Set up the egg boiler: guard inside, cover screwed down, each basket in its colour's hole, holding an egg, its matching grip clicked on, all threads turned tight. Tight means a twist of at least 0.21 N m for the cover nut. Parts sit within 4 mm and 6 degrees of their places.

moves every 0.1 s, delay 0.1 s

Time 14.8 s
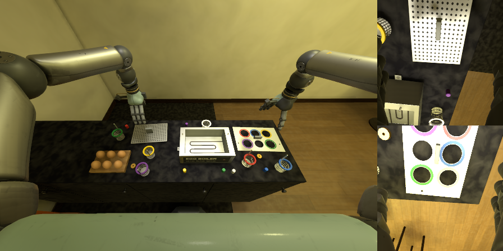C551 R615629369499600500485500599126t500425645i523574647m500574647r477574647e617535298 L431630377500600500491500600126t500576645i523426647m500426647r477426647e403538312 E500552

hold
hold
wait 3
R499500497
hold
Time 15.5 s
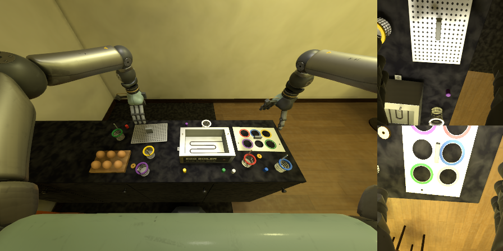C551 R614630369500600500485500599126t500425645i523574647m500574647r477574647e617535298 L431630377500600500491500600126t500576645i523426647m500426647r477426647e403538312 E500552

hold
hold
R499509498500502500500t500503500i500497500m500497500r500497500 L499510498t500497500i500503500m500503500r500503500
R500520498500503500500t500506500i500494500m500494500r500494500 L499521498t500493500i500507500m500507500r500507500e506507504
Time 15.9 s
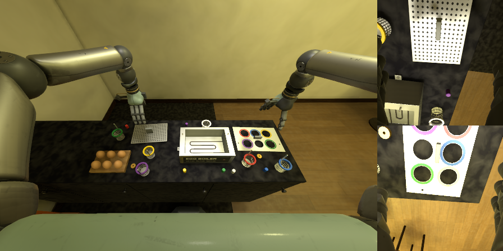C551 R614631369500600500486500599126t500425645i523573647m500573647r477573647e617536298 L431631378500600500491500600126t500575645i523427647m500427647r477427647e403539312 E500552

R501530498500504500500t500509500i500491500m500491500r500491500 L499531498t500490500i500509500m500509500r500509500
R500538499500505500500t500510500i500490500m500490500r500490500 L500538499t500490500i500510500m500510500r500510500
R500544498500506500500t500510500i500490500m500490500r500490500e496529508 L500540499t500491500i500510500m500510500r500510500
R499544498501505499500t500508499i500489499m500489499r500489499 L500535499t500492500i500511500m500511500r500511500
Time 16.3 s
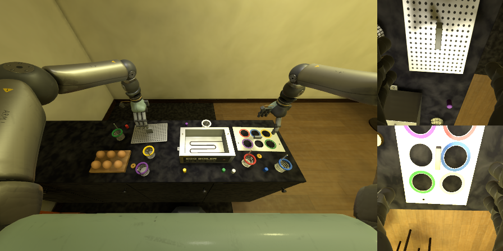C551 R615646369500600499493501600106t500437646i523561647m500561647r477561647e616545301 L431646377500600500491500600107t500563645i523439647m500439647r477439647e404546314 E500552

R499541498501505500500t500506499i500489499m500489499r500489499 L499529498t500494500i500511500m500511500r500511500
R499534498501505500500t500506500i500489500m500489500r500489500 L499520497t500494500i500511500m500511500r500511500
R499526498500505500500t500507500i500490500m500490500r500490500 L499510498t500494500i500511500m500511500r500511500
R499518499500503500500t500508499i500489500m500489500r500489500 Lt500492499i500511500m500511500r500511500
